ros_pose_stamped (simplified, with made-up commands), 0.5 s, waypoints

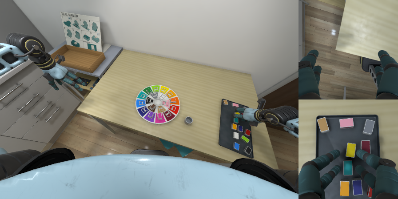R 380 -533 49, 39 -15 -91, -37 -93 0, 31, tips 19 -23 131, 19 24 131, -19 23 131, -19 -24 131. L 439 443 195, 0 0 -100, 0 -100 0, 112, tips 19 66 131, 19 -66 131, -19 -66 131, -19 66 131. Base. Camera 120 3 610, 52 3 -85, 5 -100 0
right_pose: {position: {x: 0.3803, y: -0.5333, z: 0.0487}, orientation: {x: 0.959, y: -0.182, z: 0.212, w: 0.040}}
right_gripper: {position: 0.0308}
right_thumb: {thumb_x: 0.0186, thumb_y: -0.0235, thumb_z: 0.1309}
right_index: {index_x: 0.0186, index_y: 0.0235, index_z: 0.1311}
right_middle: {middle_x: -0.0186, middle_y: 0.0231, middle_z: 0.1309}
right_ring: {ring_x: -0.0186, ring_y: -0.0236, ring_z: 0.1310}
left_pose: {position: {x: 0.4388, y: 0.4432, z: 0.1954}, orientation: {x: -1.000, y: 0.000, z: 0.001, w: 0.000}}
left_gripper: {position: 0.1117}
left_thumb: {thumb_x: 0.0186, thumb_y: 0.0661, thumb_z: 0.1310}
left_index: {index_x: 0.0186, index_y: -0.0661, index_z: 0.1310}
left_middle: {middle_x: -0.0186, middle_y: -0.0661, middle_z: 0.1310}
left_ring: {ring_x: -0.0186, ring_y: 0.0661, ring_z: 0.1310}
base: {forward: 0.0000, left: 0.0000, turn_left: 0.000}

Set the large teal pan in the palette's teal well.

right_pose: {position: {x: 0.3816, y: -0.5331, z: 0.0288}, orientation: {x: 0.960, y: -0.177, z: 0.212, w: 0.039}}
right_gripper: {position: 0.0304}
right_index: {index_x: 0.0186, index_y: 0.0236, index_z: 0.1310}
right_middle: {middle_x: -0.0186, middle_y: 0.0230, middle_z: 0.1307}
right_ring: {ring_x: -0.0186, ring_y: -0.0235, ring_z: 0.1307}
left_pose: {position: {x: 0.4390, y: 0.4430, z: 0.1954}, orientation: {x: -1.000, y: 0.000, z: 0.001, w: 0.000}}
base: {forward: 0.0000, left: -0.0001, turn_left: 0.000}
